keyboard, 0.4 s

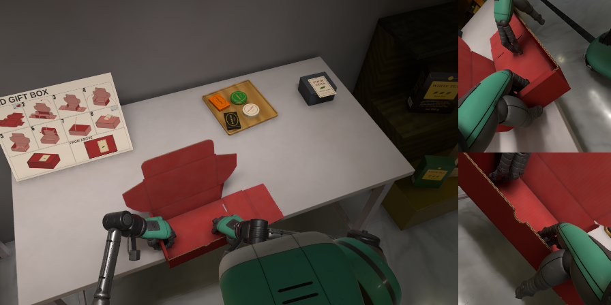R 5 1157 551, -2 100 -1, -68 -1 73, 93, tips 15 -7 125, 21 101 126, 5 101 125, -13 101 122, -28 99 105. L -199 1148 528, -6 100 -4, -92 -7 -38, 3, tips 16 -43 123, 21 -61 124, 4 -61 122, -12 -61 119, -27 -63 109. Base. Camera 1174, 1 78 62, 100 -1 0

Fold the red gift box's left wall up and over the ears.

R> a3 r14 w8 i3 e1 j2 x8 middle -1 4 1 L> r2 w1 x3 little 0 1 0
